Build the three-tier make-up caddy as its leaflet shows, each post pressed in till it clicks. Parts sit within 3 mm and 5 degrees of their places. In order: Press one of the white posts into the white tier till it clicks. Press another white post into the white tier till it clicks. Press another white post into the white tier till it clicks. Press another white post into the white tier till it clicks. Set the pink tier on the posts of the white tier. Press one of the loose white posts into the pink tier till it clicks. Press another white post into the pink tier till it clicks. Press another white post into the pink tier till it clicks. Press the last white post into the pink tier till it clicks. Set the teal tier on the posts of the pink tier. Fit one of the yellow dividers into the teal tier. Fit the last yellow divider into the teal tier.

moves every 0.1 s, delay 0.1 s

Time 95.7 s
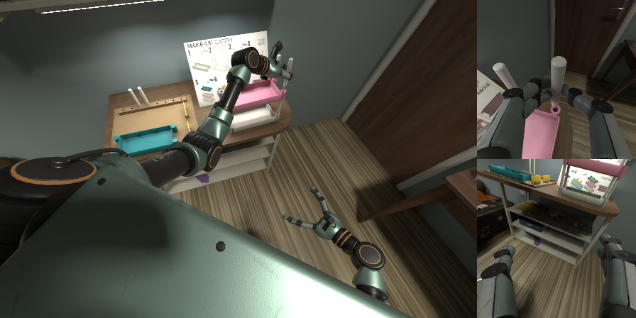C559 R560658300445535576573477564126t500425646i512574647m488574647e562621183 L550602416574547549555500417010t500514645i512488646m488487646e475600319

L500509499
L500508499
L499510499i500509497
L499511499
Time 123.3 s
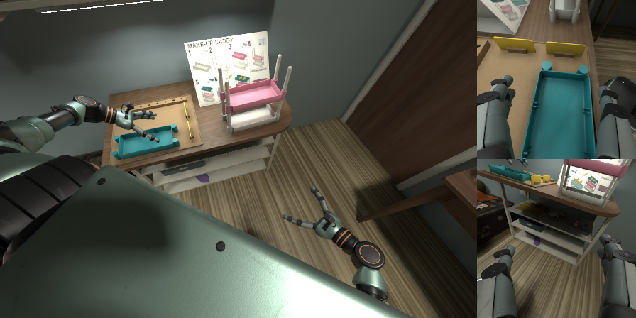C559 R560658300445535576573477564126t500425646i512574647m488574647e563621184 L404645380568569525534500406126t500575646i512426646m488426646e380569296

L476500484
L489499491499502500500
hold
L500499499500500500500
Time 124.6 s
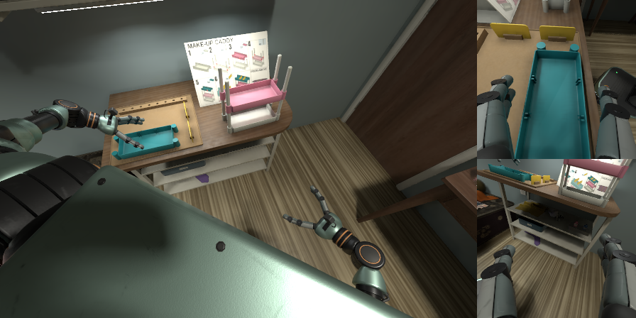C559 R560658300445535576573477564126t500425646i512574647m488574647e563621184 L393645373569569521529500404126t500575646i512426646m488426646e379568296

L500512499
L501515499
L501516499
L501516499
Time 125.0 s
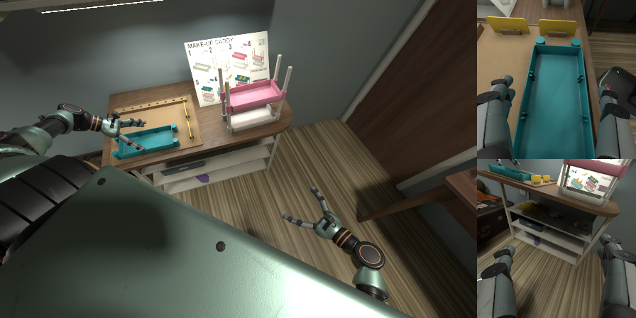C559 R560658300445535576573477564126t500425646i512574647m488574647e563621184 L393650373569569521529500404126t500575646i512426646m488426646e382575295

L501515499t500496499i500505500m500505500
L500513499t500488499i500513500m500512500
L500511499i500512500m500512500
L501506499t500494501i500501501m500501501
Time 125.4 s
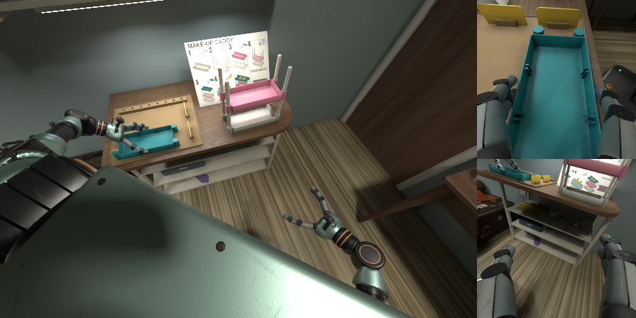C559 R560658300445535576573477564126t500425646i512574647m488574647e563621184 L393657373569569521529500404117t500568645i512434647m488434647e386582297

Lt500487505i500509504m500509504
L500501498t500473506i500521505m500521505
Lt500465504i500528504m500530504
hold
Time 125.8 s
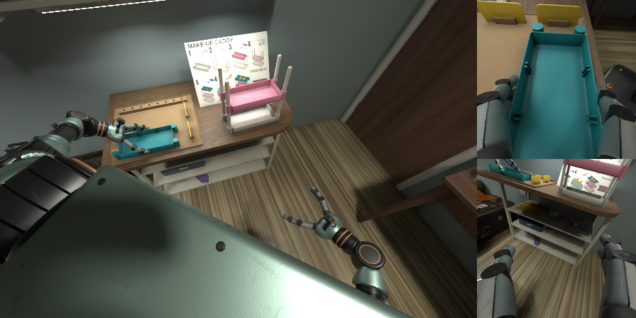C559 R560658300445535576573477564126t500425646i512574647m488574647e563621184 L393658374569569521529500404115t500567647i512435648m488434647e387584298

L501501499t500464502i500529502m500529503
hold
L501501499500500500500i500528502
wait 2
L501494499
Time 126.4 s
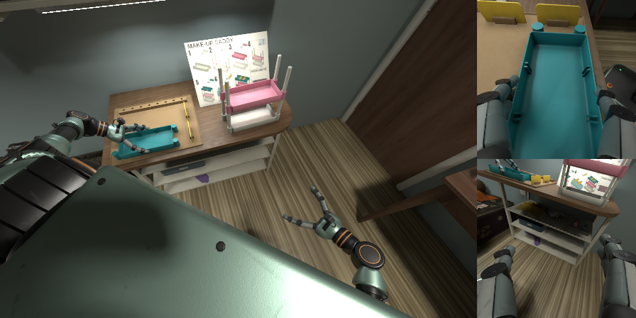C559 R560658300445535576573477564126t500425646i512574647m488574647e563621184 L393658374569569521528500404114t500566647i512435648m488435647e387584299

L500488499
L500481499
L501478499
L501476498
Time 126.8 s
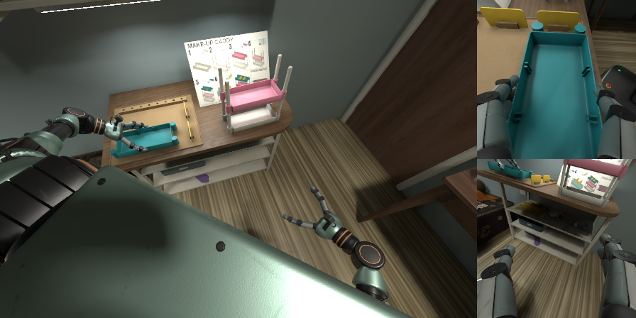C559 R560658300445535576573477564126t500425646i512574647m488574647e563621183 L393653373569569520528500404114t500566647i512435648m488435647e385580296

L501476499
L504474502500503500500
L509470505501505499500
L516464509501508498500
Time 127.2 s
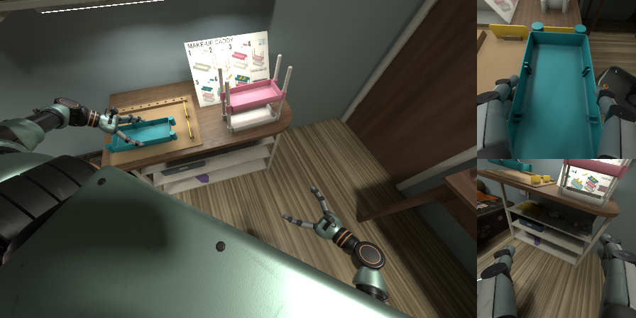C559 R560658300445535576573477564126t500425646i512574647m488574647e563621184 L394643374569569519526500403114t500566647i512435648m488435647e380569296

L522459512500510498500
L525458513500510498500
L526458512501508498500
L527458511501507499500
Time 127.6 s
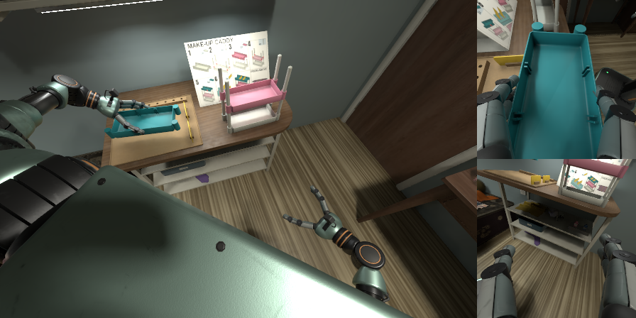C559 R560658300445535576573477564126t500425646i512574647m488574647e563621184 L403627380573567510513500401114t500566647i512435648m488435647e381564300

L528459510500506499500
L529460510500504499500
L531461509501503498500
L532462508501502499500
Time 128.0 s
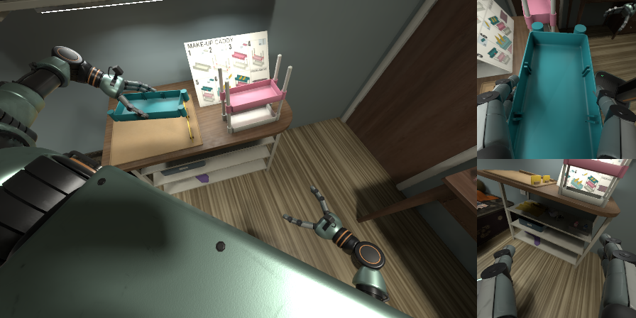C559 R560658300445535576573477564126t500425646i512574647m488574647e563621183 L415611385574567504506500400114t500566647i512435648m488435647e382562303

L533462507
L534464507
L536465507
L539467506500498499500
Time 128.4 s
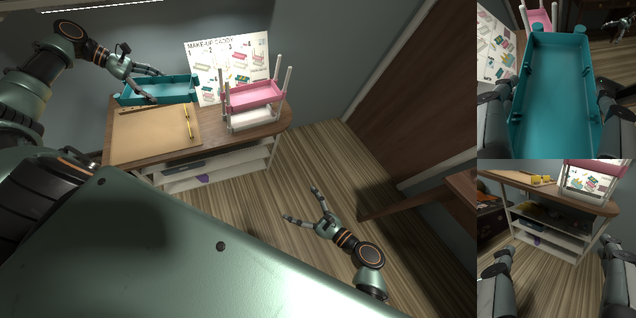C559 R560658300445535576573477564126t500425646i512574647m488574647e563621184 L429596388575566504504501400114t500566647i512435648m488435647e384563306

L540470505500497499500
L541472504500496500500
L543474504501495500500
L545477504501494501500
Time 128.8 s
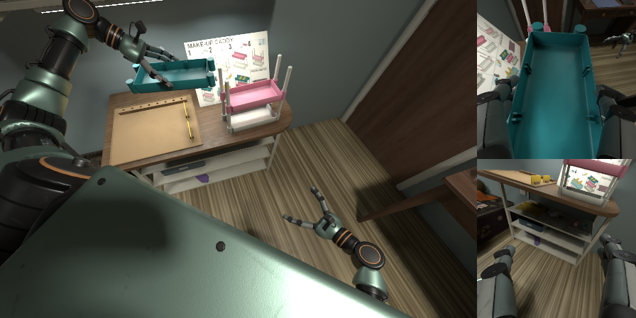C559 R560658300445535576573477564126t500425646i512574647m488574647e563621183 L446584391574567507509500400114t500566647i512435648m488435647e389569312

L546481504500494501500
L548485503500494500500
L550488502500493500500
L549492502500493501500
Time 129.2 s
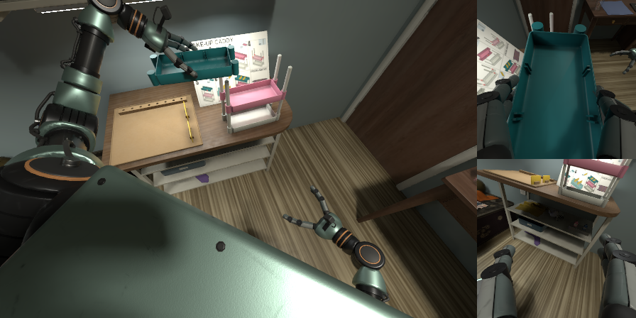C559 R560658300445535576573477564126t500425646i512574647m488574647e563621183 L465577394573567514518500402114t500566647i512435648m488435647e400577319

L549495502500493501500
L550498502500493501500
L550500501500493501500
L550502501500494501500
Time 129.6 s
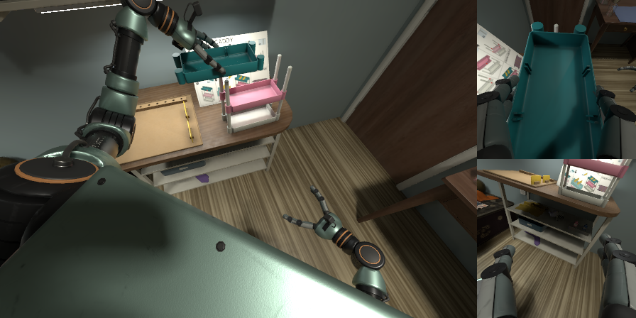C559 R560658300445535576573477564126t500425646i512574647m488574647e563621183 L486576396570569521528500404114t500566647i512435648m488435647e418586327

L545503500500495501500
L536502500500497500500
L524501499500498500500
L511500499
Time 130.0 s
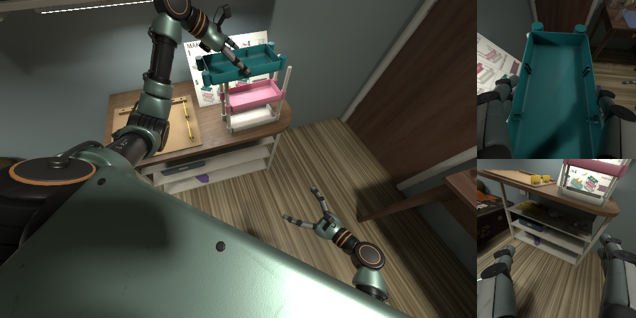C559 R560658300445535576574477564126t500425646i512574647m488574647e562621183 L502578397568569525534500406114t500566647i512435648m488435647e438592330

hold
hold
hold
hold
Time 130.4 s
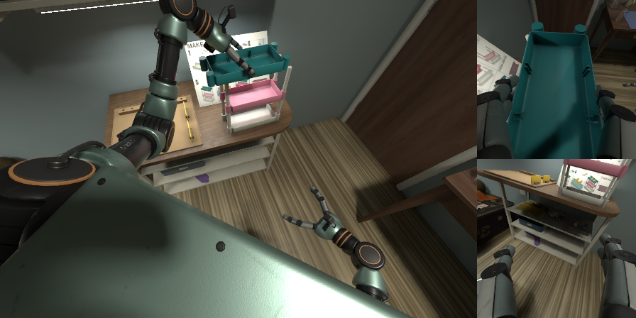C559 R560658300445535576573477564126t500425646i512574647m488574647e563621183 L505578397567570525535500406114t500566647i512435648m488435647e442592330

hold
hold
L498498498
hold
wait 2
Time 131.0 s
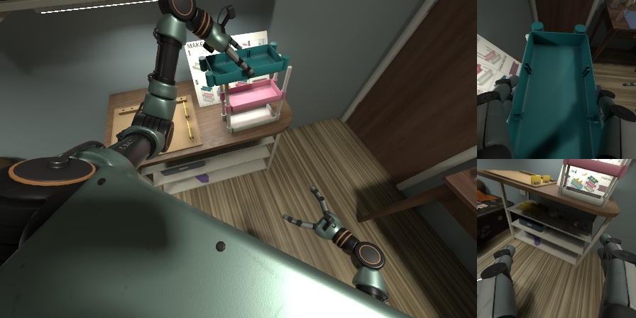C559 R560658300445535576573477564126t500425646i512574647m488574647e563621183 L504578397567570525535500406114t500566647i512435648m488435647e441592330

L504500504
L508501511
L512501519
L515502524
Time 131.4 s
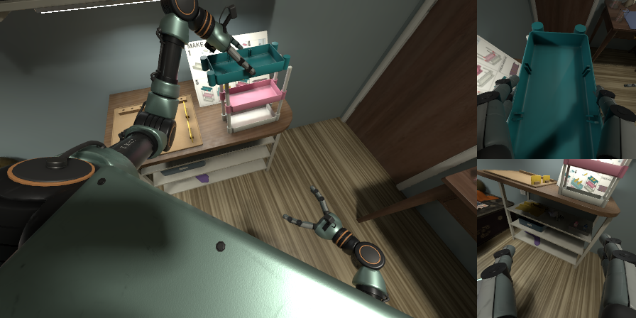C559 R560658300445535576573477564126t500425646i512574647m488574647e563621183 L506579399567570525535500406114t500566647i512435648m488435647e444592330

L517502526
L517503525
L514505522
L510508517
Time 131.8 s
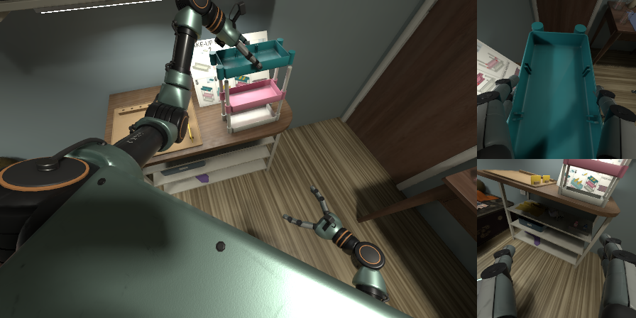C559 R560658300445535576574477564126t500425646i512574647m488574647e562621183 L512580410568570524534500406114t500566647i512435648m488435647e453586334

L506510510
L502509503
L500506500
hold
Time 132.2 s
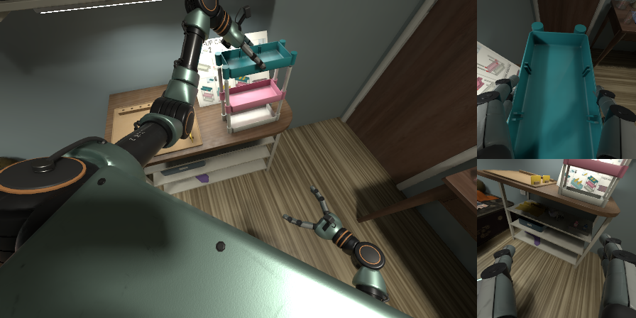C559 R560658300445535576573477564126t500425646i512574647m488574647e562621183 L515585415567570525534500406114t500566647i512435648m488435647e456584335

hold
hold
L500500499500500501500
L499503498
L499504498
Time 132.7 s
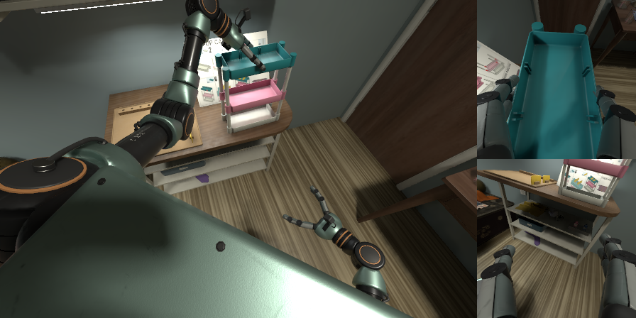C559 R560658300445535576573477564126t500425646i512574647m488574647e562621183 L515586416567570525535500406114t500566647i512435648m488435647e457585335

L499504499
L500503499
L500503499
hold
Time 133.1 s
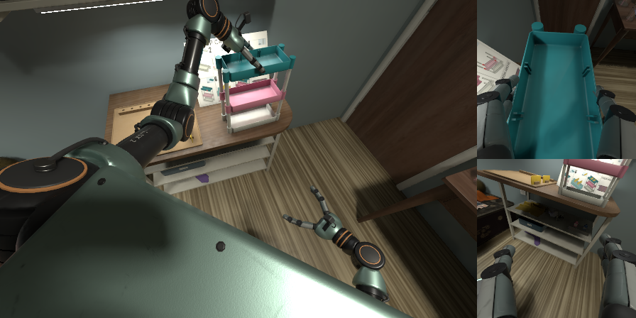C559 R560658300445535576573477564126t500425646i512574647m488574647e562621183 L515588415567570525535500406114t500566647i512435648m488435647e456586334

L499499498
hold
hold
L500502499
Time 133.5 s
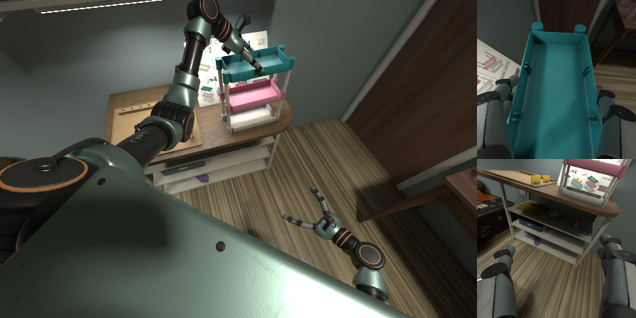C559 R560658300445535576573477564126t500425646i512574647m488574647e562621183 L515589415567570525535500406114t500566647i512435648m488435647e456586334

L500505499
Lm500530503
hold
hold
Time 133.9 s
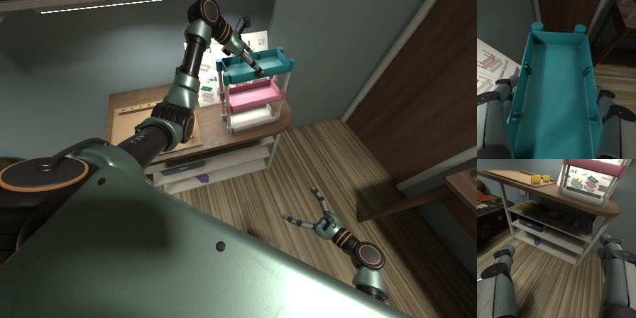C559 R560658300445535576573477564126t500425646i512574647m488574647e562621183 L515591415567570525535500406114t500566647i512435648m488435647e456587333

hold
L499499499t500473503i500521503m500522503
Lt500491502i500507502m500507502
Lt500501500i500499500m500499500
L500498498t500502500i500498500m500498500
Lt500502500i500497500m500497500
Lt500503501i500496501m500497501
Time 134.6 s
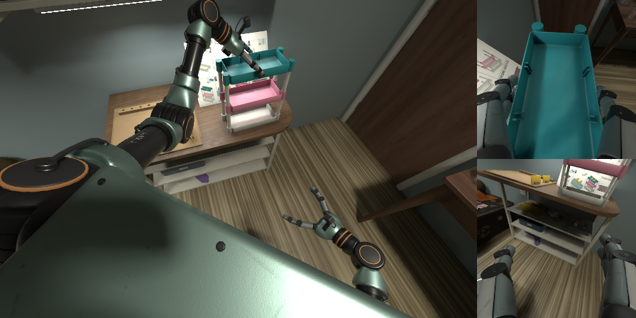C559 R560658300445535576573477564126t500425646i512574647m488574647e562621183 L515591416567570525535500406119t500569646i512433648m488433647e456587333

Lt500505500i500495500m500495500
Lm500495500
Lt500502499i500498499m500496499
Lm500499500
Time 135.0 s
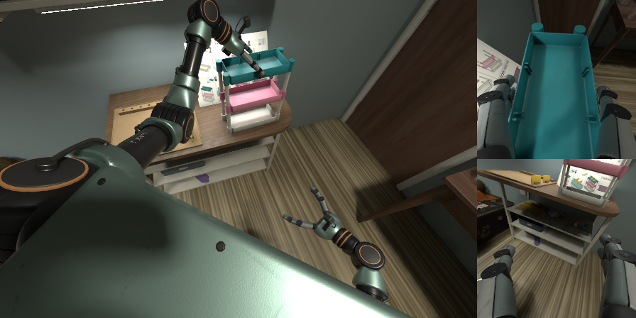C559 R560658300445535576573477564126t500425646i512574647m488574647e562621183 L515591415567570525535500406126t500575646i512427647m488425647e456587333

Li500499499m500501500
hold
Li500499500
Li500499500
hold
L500498499
L500491499
L499482499
L498472499500499500500
